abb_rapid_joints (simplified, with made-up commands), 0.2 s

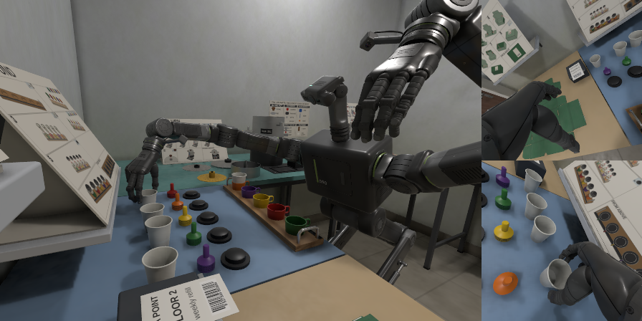R joints 125 31 -99 45 117 -64 -30, 767 -247 61, 0 0 -100, 77 64 0, 67, tips 15 6 124, 24 89 126, 6 88 125, -10 40 66, -21 39 59. L joints 154 56 -80 94 94 -103 39, 517 300 302, 0 -1 -100, -100 0 0, 96, tips 15 12 123, 21 -106 124, 4 -106 125, -13 -107 122, -28 -104 102. Torso joints 71. Base. Camera 914 475 327, -56 -80 -21, -82 57 3
T_ROB_R: MoveAbsJ [124.7,31.2,-99.4,45.0,117.1,-63.5,-29.9], v10, fine, tool0;
T_ROB_R: g_MoveTo 67.3;
T_ROB_R: Set_thumb [15.4,6.5,124.3];
T_ROB_R: Set_index [24.0,89.3,125.8];
T_ROB_R: Set_middle [6.3,88.2,125.4];
T_ROB_R: Set_ring [-9.6,40.1,65.5];
T_ROB_R: Set_little [-21.4,39.1,59.4];
T_ROB_L: MoveAbsJ [153.6,55.9,-80.4,93.8,94.0,-103.4,38.8], v10, fine, tool0;
T_ROB_L: g_MoveTo 96.0;
T_ROB_L: Set_thumb [15.0,12.0,123.1];
T_ROB_L: Set_index [21.1,-105.7,124.2];
T_ROB_L: Set_middle [4.0,-106.2,125.3];
T_ROB_L: Set_ring [-12.5,-106.9,121.5];
T_ROB_L: Set_little [-28.1,-104.4,102.2];
Set_torso [71.3];
Set_base [0.0,0.0,0.0];

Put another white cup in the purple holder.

T_ROB_R: MoveAbsJ [123.4,31.9,-99.0,46.2,116.7,-62.1,-29.8], v60, fine, tool0;
T_ROB_R: g_MoveTo 59.9;
T_ROB_R: Set_thumb [15.4,11.5,124.3];
T_ROB_R: Set_index [24.0,86.3,125.8];
T_ROB_R: Set_middle [6.3,83.2,125.4];
T_ROB_R: Set_ring [-9.7,40.2,64.8];
T_ROB_R: Set_little [-21.2,39.2,59.5];
T_ROB_L: MoveAbsJ [153.5,56.0,-80.4,94.0,94.0,-103.3,38.8], v10, fine, tool0;
Set_base [0.1,0.0,0.0];
